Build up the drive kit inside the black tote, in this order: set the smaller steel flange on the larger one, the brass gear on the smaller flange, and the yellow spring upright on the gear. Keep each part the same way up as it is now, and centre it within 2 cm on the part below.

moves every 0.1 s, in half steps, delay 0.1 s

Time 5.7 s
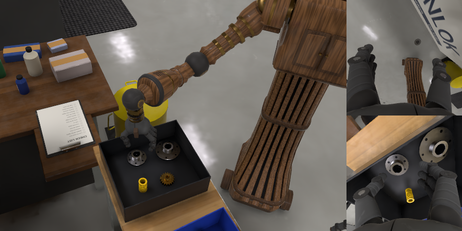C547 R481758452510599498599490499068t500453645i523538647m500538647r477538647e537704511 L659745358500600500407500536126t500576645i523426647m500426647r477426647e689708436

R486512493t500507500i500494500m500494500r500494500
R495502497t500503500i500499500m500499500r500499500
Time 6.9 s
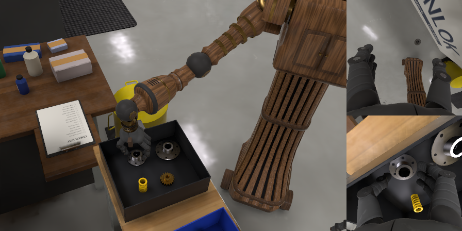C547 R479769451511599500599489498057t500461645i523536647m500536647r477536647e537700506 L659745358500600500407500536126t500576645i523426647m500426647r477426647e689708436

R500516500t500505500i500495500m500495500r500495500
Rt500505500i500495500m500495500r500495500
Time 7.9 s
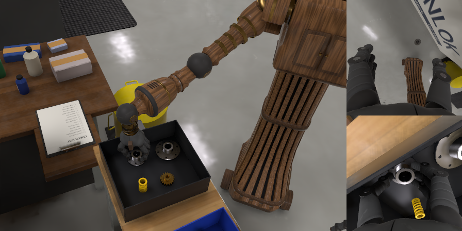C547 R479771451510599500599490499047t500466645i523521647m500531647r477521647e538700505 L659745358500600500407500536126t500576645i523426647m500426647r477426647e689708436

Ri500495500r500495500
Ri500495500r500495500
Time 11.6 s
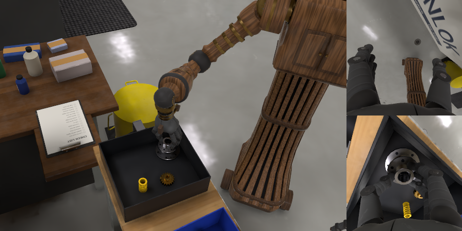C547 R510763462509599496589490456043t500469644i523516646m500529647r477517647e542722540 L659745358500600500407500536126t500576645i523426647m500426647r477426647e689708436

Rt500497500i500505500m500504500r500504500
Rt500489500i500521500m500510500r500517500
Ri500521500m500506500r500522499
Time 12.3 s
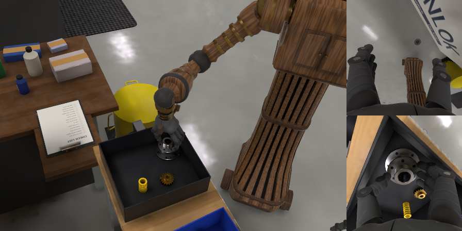C547 R510763462509599496589490456056t500462645i523536647m500536647r477536647e543722540 L659745358500600500407500536126t500576645i523426647m500426647r477426647e689708436

hold
Rt500501500
hold
R500496500t500496500i500504500m500504500r500504500
R501476498t500494500i500506500m500506500r500506500
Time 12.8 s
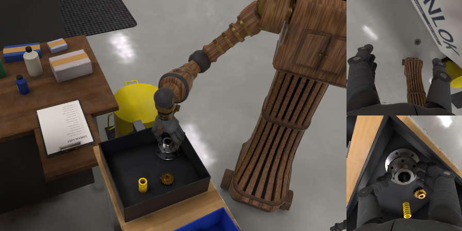C547 R510762462509599496589490456058t500462645i523537647m500537647r477537647e542722540 L659745358500600500407500536126t500576645i523426647m500426647r477426647e689708436

R501460489t500494500
R500470457499500502500
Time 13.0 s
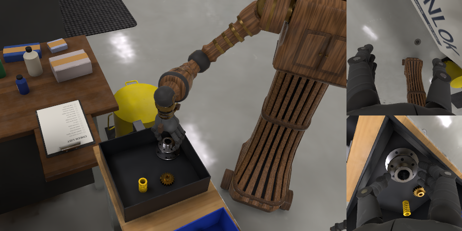C547 R510758460509600495589490456065t500458645i523541647m500541647r477541647e542721538 L659745358500600500407500536126t500576645i523426647m500426647r477426647e689708436

R502492422498500504500
R502506404500500504500
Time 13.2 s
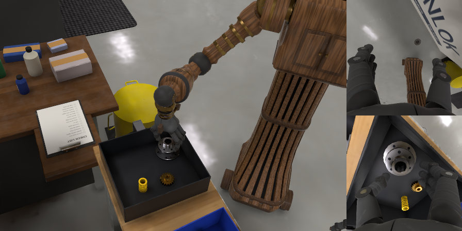C547 R510758450508600495590491457067t500457645i523541646m500541647r477541647e544721529 L659745358500600500407500536126t500576645i523426647m500426647r477426647e689708436

R502512400499500506500r500501500 L501500498
R503514403499500506500
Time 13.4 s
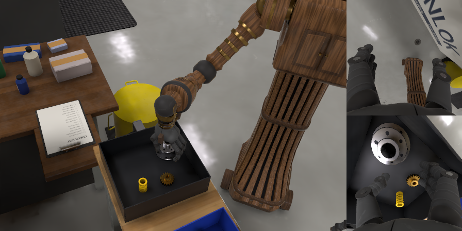C547 R510760439506600495590492457067t500457645i523541646m500542647r477541647e549721516 L660745358500600500406500535126t500576645i523426647m500426647r477426647e689708436

R503516411499500506500 L499498502
R499520436499500506500 L499500502
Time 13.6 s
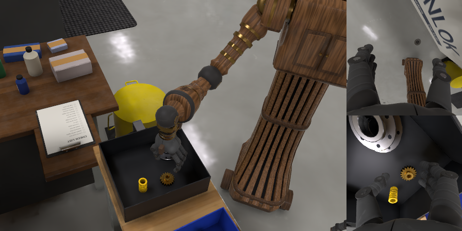C547 R510761431505600495590493457067t500457645i523541646m500542647r477542647e552717506 L659745358500600500407500536126t500576645i523426647m500426647r477426647e689708436

R499522463
R499514484 L499498502
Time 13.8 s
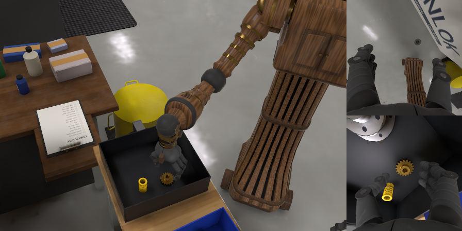C547 R510764426504600495590494457067t500457645i523541646m500542647r477542647e554716501 L659746358500600500407500536126t500576645i523426647m500426647r477426647e689708436

R500504496
R502500501 L503498504
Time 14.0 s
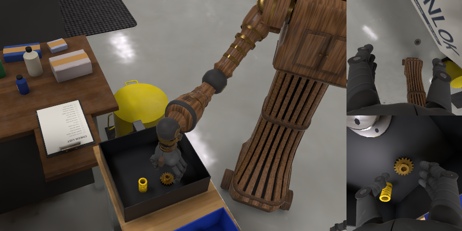C547 R510764426503600495590495457067t500457645i523541646m500542647r477542647e554715501 L659745358500600500407500536126t500576645i523426647m500426647r477426647e689708436

hold
R500502500
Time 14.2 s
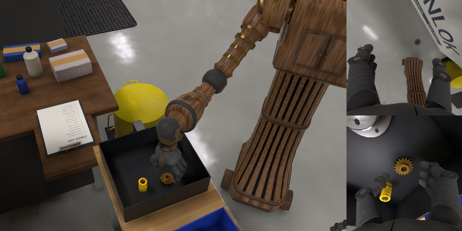C547 R510764426503600495590495457067t500457645i523541646m500542647r477542647e554716501 L659745358500600500407500536126t500576645i523426647m500426647r477426647e689708436

R500514500
R500526500
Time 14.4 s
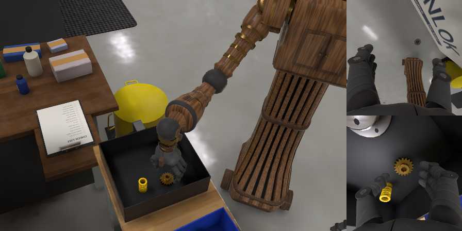C547 R510765426503600495590495457067t500457645i523541646m500542647r477542647e554716501 L659746358500600500407500536126t500576645i523426647m500426647r477426647e689708436

R500534500 L500498500
R500534500t500504500i500496500m500496500r500496500
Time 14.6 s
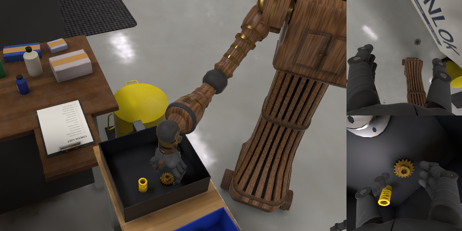C547 R510770426503600495590495457067t500457645i523541646m500542647r477542647e555716501 L659745358500600500407500536126t500576645i523426647m500426647r477426647e689708436

R502528501t500505500i500495500m500495500r500495500
R502520501t500505500i500495500
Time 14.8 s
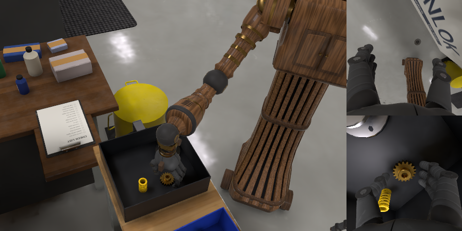C547 R510773426503600495590495457063t500459645i523539646m500539647r477539647e555716501 L659745358500600500407500536126t500576645i523426647m500426647r477426647e689708436

R500510500t500505500i500495500m500495500r500495500
Rt500505500i500495500m500495500r500495500
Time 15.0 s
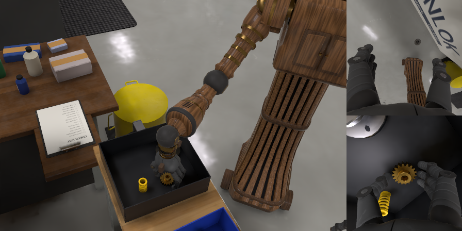C547 R510774426503600495590495457057t500462645i523536647m500536647r477536647e556716501 L659745358500600500407500536126t500576645i523426647m500426647r477426647e689708436

Rt500505500i500495500m500495500r500495500
Rt500505500i500495500m500500499r500495500
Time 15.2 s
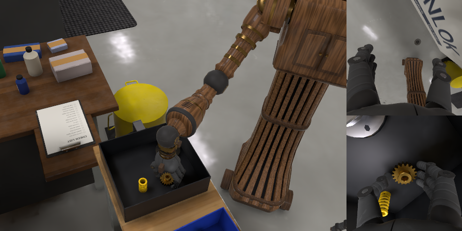C547 R510774426503600495590495457054t500464645i523533647m500535647r477534647e556716500 L659745358500600500407500536126t500576645i523426647m500426647r477426647e689708436

Rt500505500i500495500m500501500r500495500
Rt500499500i500495500r500495500
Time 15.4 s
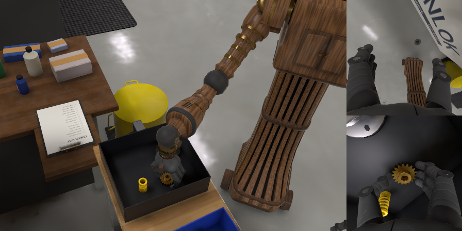C547 R510774426503600495590495457054t500465645i523530647m500536646r477531647e556716500 L659745358500600500407500536126t500576645i523426647m500426647r477426647e689708436

Rt500499500i500495500r500494500
Ri500495500r500494500
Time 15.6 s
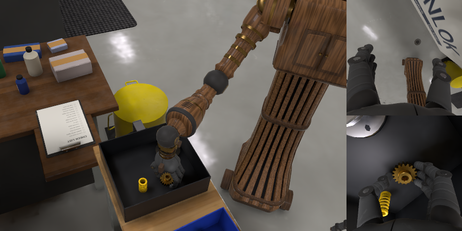C547 R510774426503600495590495457055t500464645i523528647m500537647r477528647e556716501 L659745358500600500407500536126t500576645i523426647m500426647r477426647e689708436

Ri500495500r500494500
Ri500499500r500494500
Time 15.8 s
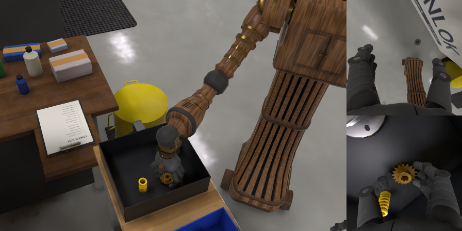C547 R510774426503600495590495457055t500463645i523526647m500536647r477524647e556716501 L660745358500600500407500536126t500576645i523426647m500426647r477426647e689708436

Rr500494500
Rt500507499i500497499m500497500r500497499
Rt500519496i500490497m500490498r500492497
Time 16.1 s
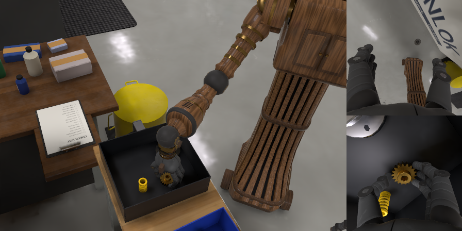C547 R510774426503600495590495457055t500464645i523527647m500536647r477523647e556716500 L660745358500600500407500536126t500576645i523426647m500426647r477426647e689708436

Rt500530491i500484495m500484497r500487495
Rt500531490i500483495m500484497r500484495
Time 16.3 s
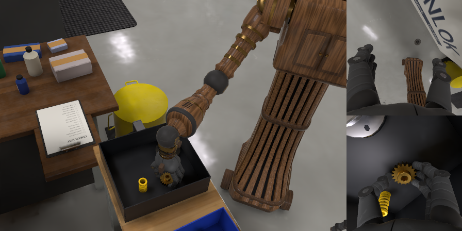C547 R510774426503600495590495457051t500466645i523526646m500534646r477523647e556716501 L659745358500600500407500536126t500576645i523426647m500426647r477426647e689708436

Rt500531489i500482495m500483497r500483495
R502490501
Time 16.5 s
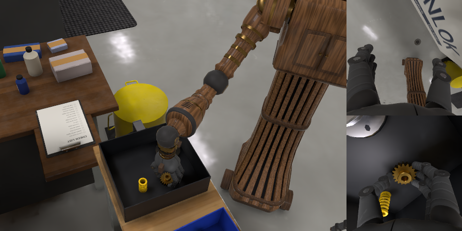C547 R510774426503600495590495457050t500467644i523525646m500534646r477522647e556716501 L659745358500600500407500536126t500576645i523426647m500426647r477426647e689708436

R502470501500504500500
R499442502500506500500
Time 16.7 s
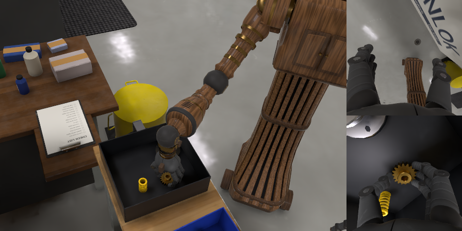C547 R510772426503600495589495456050t500467644i523525646m500534646r477522647e555717501 L659746358500600500407500536126t500576645i523426647m500426647r477426647e689708436

R499418506498506499500
R501418525498508499500
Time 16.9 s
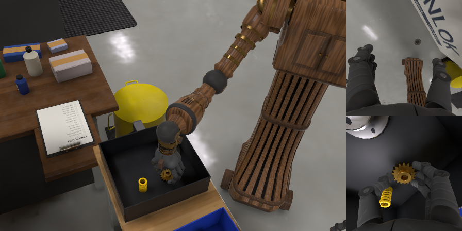C547 R510763427503600494588495453049t500467644i523526647m500534646r477521646e554716502 L659746358500600500407500536126t500576645i523426647m500426647r477426647e689708436

R500436556500510500500
R501462581500512500500
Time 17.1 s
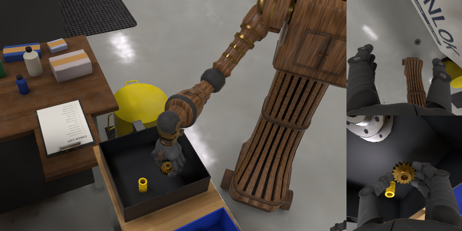C547 R510755434502600494586495449049t500467644i523526647m500534646r477521646e552718507 L659746358500600500407500536126t500576645i523426647m500426647r477426647e689708436

R501484595500510500500
R499496598501508498500
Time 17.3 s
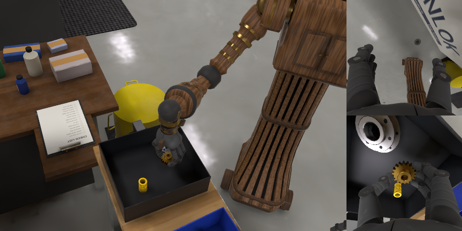C547 R510754445502600494584495446049t500467644i523526647m500534646r477521646e548721518 L659745358500600500407500536126t500576645i523426647m500426647r477426647e689708436

R500498597501508498500
R501498581501508498500
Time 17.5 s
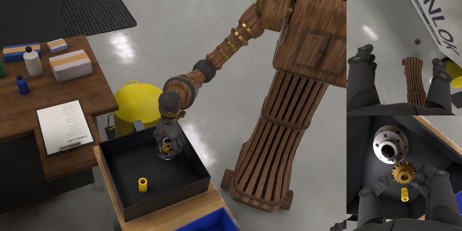C547 R510754455502600494582495443049t500467644i523526647m500534646r477521646e545722530 L659745358500600500407500536126t500576645i523426647m500426647r477426647e689708436

R501500559501506498500
R501500537
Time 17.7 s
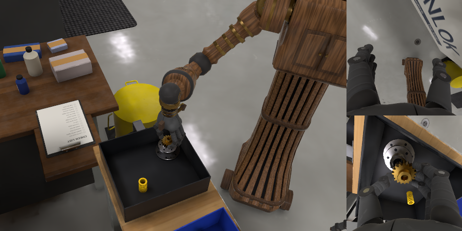C547 R510754459502600493581495442049t500467644i523526647m500534646r477521646e542721539 L659745358500600500407500536126t500576645i523426647m500426647r477426647e689708436

R501498516
hold
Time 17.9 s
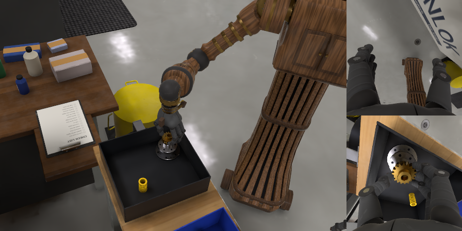C547 R510754461502600494581495442049t500467644i523526647m500534646r477521646e541720541 L659745358500600500407500536126t500576645i523426647m500426647r477426647e689708436

hold
hold
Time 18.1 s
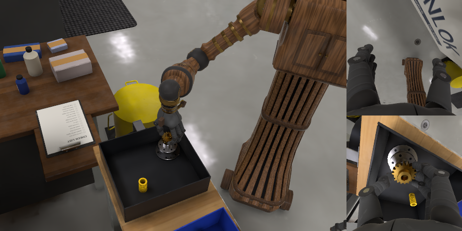C547 R510754461502600494581494442049t500467644i523526647m500534646r477521646e541720541 L659745358500600500407500536126t500576645i523426647m500426647r477426647e689708436

R501498503
hold
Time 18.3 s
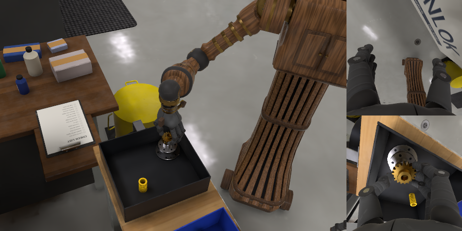C547 R510755461502600494581494442049t500467644i523526647m500534646r477521646e541720541 L659745358500600500407500536126t500576645i523426647m500426647r477426647e689708436

R499498502
hold
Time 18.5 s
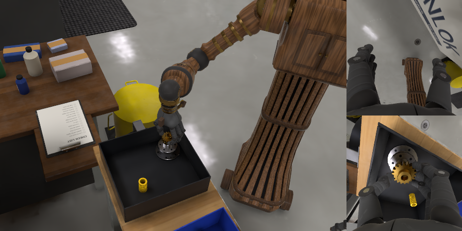C547 R510755462503600494581494442049t500467644i523526647m500534646r477521646e541720541 L659745358500600500407500536126t500576645i523426647m500426647r477426647e689708436

hold
hold
R499506502
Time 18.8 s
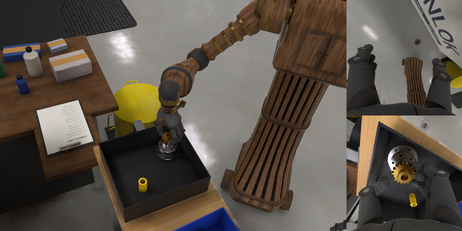C547 R510755461503600494581494442049t500467644i523526647m500534646r477521646e541720541 L659745358500600500407500536126t500576645i523426647m500426647r477426647e689708436

R499514502
R499514502
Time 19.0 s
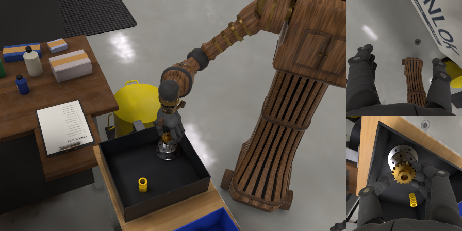C547 R510757462503600494581494442049t500467644i523526647m500534646r477521646e541721541 L659745358500600500407500536126t500576645i523426647m500426647r477426647e689708436

R500512500t500523493i500485496m500487497r500489496
R500506500t500508498i500495499m500496499r500496499
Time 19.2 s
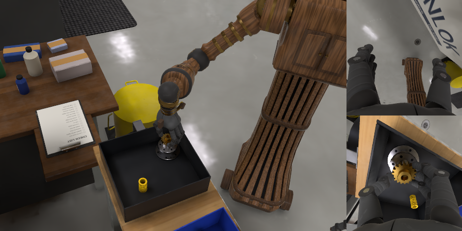C547 R510758462502600494581494442049t500467644i523526647m500534646r477521646e542721541 L659745358500600500407500536126t500576645i523426647m500426647r477426647e689708436

Rt500499500i500501500m500501500r500501500
Rt500498500i500502500m500502500r500502500
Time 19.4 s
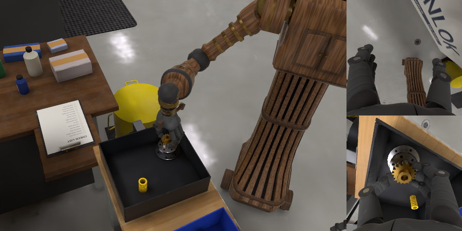C547 R510758462502600494581495442050t500466644i523526647m500534646r477522647e542721541 L659745358500600500407500536126t500576645i523426647m500426647r477426647e689708436

Rt500497500i500503500m500503500r500503500
Rt500496500i500504500m500504500r500504500
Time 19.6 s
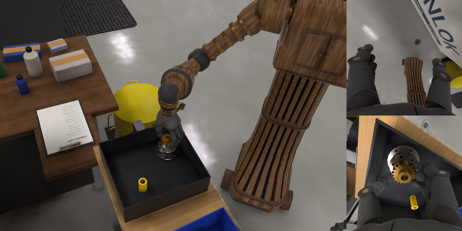C547 R510758461502600494581495442054t500464644i523528647m500536647r477524647e542721541 L659745358500600500407500536126t500576645i523426647m500426647r477426647e689708436

Rt500489500i500515499m500510500r500519499
Rt500491501i500513500m500507500r500518500
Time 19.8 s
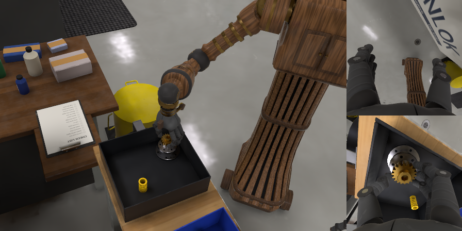C547 R510758462502600494581494442060t500461644i523532647m500539647r477528647e542721541 L659745358500600500407500536126t500576645i523426647m500426647r477426647e689708436

Rt500496501i500509500m500502500r500514500
Rr500505500
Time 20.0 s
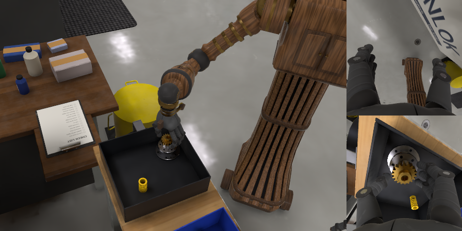C547 R510758462502600494581494442069t500456645i523541647m500543647r477540647e542721541 L659745358500600500407500536126t500576645i523426647m500426647r477426647e689708436

hold
Rt500501500
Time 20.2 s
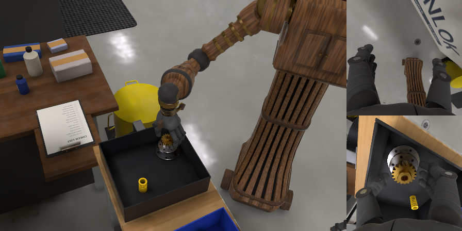C547 R510758462502600494581494442067t500457645i523541647m500541647r477541647e542721541 L659745358500600500407500536126t500576645i523426647m500426647r477426647e689708436

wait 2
R495484488499498502500t500505500i500495500m500495500r500495500
R487470473496494503500
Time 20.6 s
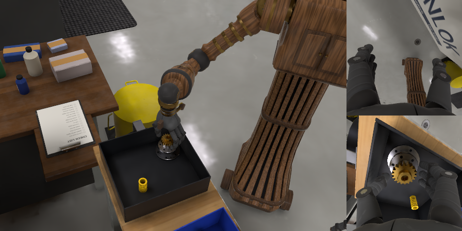C547 R509757461502600494582495443065t500458645i523540647m500541647r477540647e542721540 L659745358500600500407500536126t500576645i523426647m500426647r477426647e689708436

R477478452491488504500t500505500i500495500m500495500r500495500
R468492432487482507500t500505500i500495500m500495500r500495500
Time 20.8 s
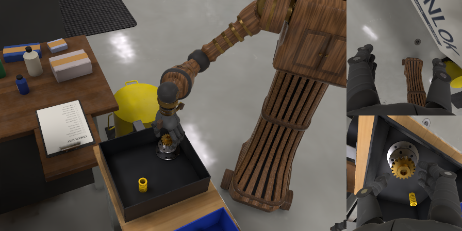C547 R507754456501600491584494446059t500461645i523537647m500537647r477537647e542720535 L659745358500600500407500536126t500576645i523426647m500426647r477426647e689708436

R461500419487480507500t500505500i500495500m500495500r500495500
R458502411489480508500t500502500i500499500m500499500r500499500
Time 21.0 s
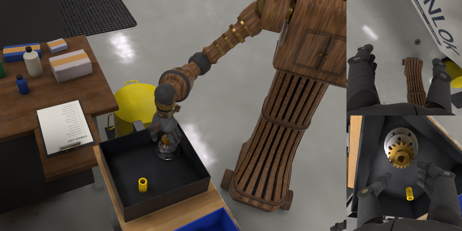C547 R502754447500599486588494453054t500463645i523534647m500535647r477534647e543719527 L659745358500600500407500536126t500576645i523426647m500426647r477426647e689708436

R457502408489482508500t500507499i500496500m500497500r500496500
R456504410486482509500t500503500i500498500r500498500
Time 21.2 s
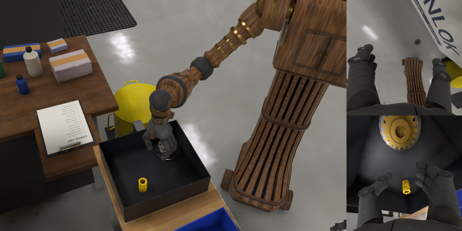C547 R498755439499599483591494458052t500464645i523533647m500534647r477534647e544716517 L659745358500600500407500536126t500576645i523426647m500426647r477426647e689708436

R459504414486482509500t500507498i500496499m500496499r500496499
R461502419489484508500t500500501i500499500m500499500r500499500
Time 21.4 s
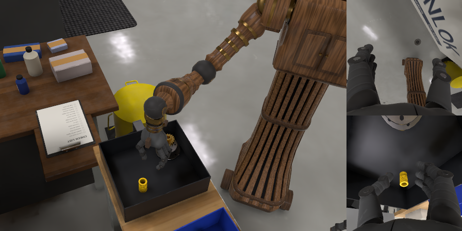C547 R494755429498598479594495465048t500467645i523532647m500533647r477532647e545712508 L659746358500600500407500536126t500576645i523426647m500426647r477426647e689708436

R467500438490488506500t500499500
R477500457493492505500i500501500
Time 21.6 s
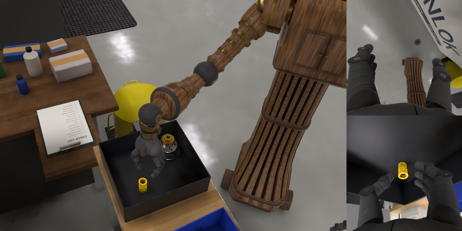C547 R489756420497597474596495472046t500468645i523531647m500532646r477531647e545705500 L659745358500600500407500536126t500576645i523426647m500426647r477426647e689708436

R490500477495496504500
R498500490
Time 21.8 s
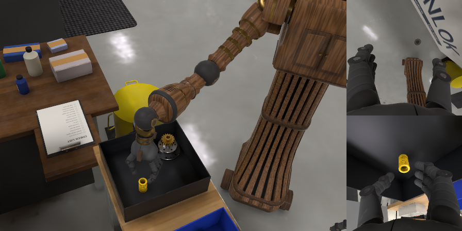C547 R487756417496596473596496473047t500467645i523531647m500532647r477531647e545702498 L659745358500600500407500536126t500576645i523426647m500426647r477426647e689708436

hold
R500498500
